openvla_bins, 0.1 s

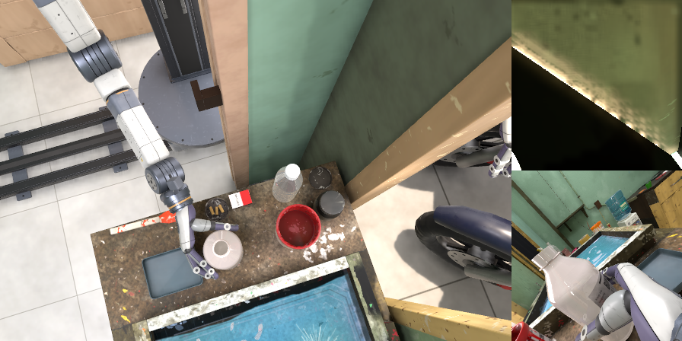R -75 186 1000, 89 43 18, -39 90 -22, 96, tips 15 -12 123, 21 106 124, 4 106 125, -13 107 122, -28 104 102. L 379 -53 719, -1 23 97, -30 -93 21, 96, tips 15 12 123, 21 -106 124, 4 -106 125, -13 -107 122, -28 -104 102. Camera 1092, 1 -23 -97

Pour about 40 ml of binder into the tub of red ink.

129 128 128 128 128 128 255 128 128 128 128 128 128 128 128 128 128 128 128 128 128 128 128 128 128 128 128 128 255 128 128 128 128 128 128 128 128 128 128 128 128 128 128 128
